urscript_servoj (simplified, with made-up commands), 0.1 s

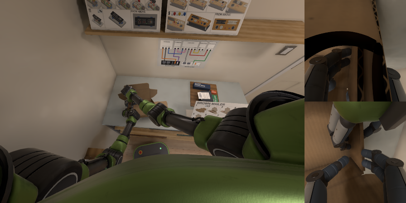R joints -34 35 42 -13 -86 -51, 553 124 87, 3 41 -91, 4 91 41, 23, tips 0 -21 145, 12 20 146, -12 20 147. L joints -25 -1 73 -56 -71 -31, 529 149 29, 62 0 -79, -1 100 0, 12, tips 0 13 144, 12 -15 146, -12 -17 147. Torso joints 758. Base. Camera 89 -12 965, 46 -8 -88, -18 -98 0
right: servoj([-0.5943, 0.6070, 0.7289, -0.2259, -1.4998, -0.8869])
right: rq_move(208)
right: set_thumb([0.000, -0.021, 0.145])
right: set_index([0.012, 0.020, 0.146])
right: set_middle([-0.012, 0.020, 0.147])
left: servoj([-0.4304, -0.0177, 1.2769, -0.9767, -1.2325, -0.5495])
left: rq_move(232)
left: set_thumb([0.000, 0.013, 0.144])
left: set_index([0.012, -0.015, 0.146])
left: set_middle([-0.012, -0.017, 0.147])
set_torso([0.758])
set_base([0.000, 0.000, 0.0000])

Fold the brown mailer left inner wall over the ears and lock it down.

right: servoj([-0.6080, 0.6452, 0.5886, -0.2622, -1.4500, -0.8444])
right: rq_move(239)
right: set_index([0.012, 0.004, 0.144])
right: set_middle([-0.012, 0.002, 0.141])
left: servoj([-0.4252, -0.0136, 1.2730, -0.9757, -1.2293, -0.5544])
left: rq_move(230)
left: set_thumb([0.000, 0.015, 0.145])
left: set_index([0.012, -0.016, 0.146])
left: set_middle([-0.012, -0.015, 0.146])
set_torso([0.757])
